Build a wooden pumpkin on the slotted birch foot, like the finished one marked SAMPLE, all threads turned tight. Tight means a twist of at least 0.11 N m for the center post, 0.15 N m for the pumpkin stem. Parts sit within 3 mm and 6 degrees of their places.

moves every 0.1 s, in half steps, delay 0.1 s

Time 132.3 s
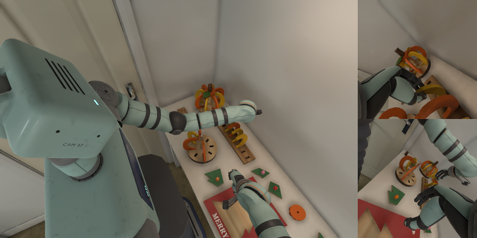C554 R532699308500600500494500600042t513512605i518566605m503567605e543630218 L543706393500600500540500408006t512471604i520452605m506453605e478659359

Lt502487496i499504499m499505498
L497494500i499506498m500506497
L497476500t501489496
L498454499501504498500
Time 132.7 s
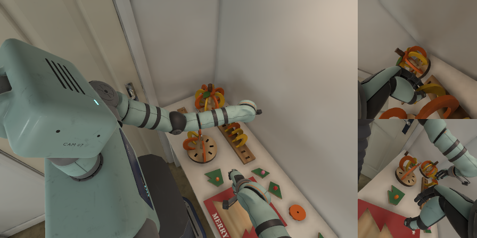C554 R532699309500600500494500600042t513512605i518566605m503567605e543630217 L543704393500600500540500408005t513470604i520452605m506453605e478659358

L496432499503520490500
L490416497505538481500
L478404493504556478500e435544531
L469400488503568480500e432538548
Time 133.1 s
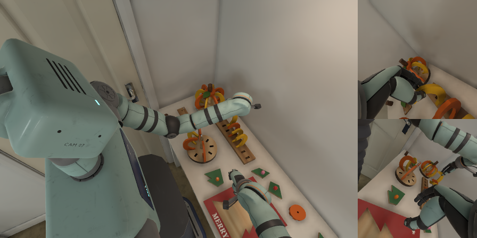C554 R532699308500600500494500600042t513512605i518566605m503567605e543630217 L542686392513599501514499401004t513470604i520452605m506453605e469667360

L457422484501566486500e434530542
L447450476498562493500e434526539
L439470465498566499500e426520546
L436482452500572503500e423518544
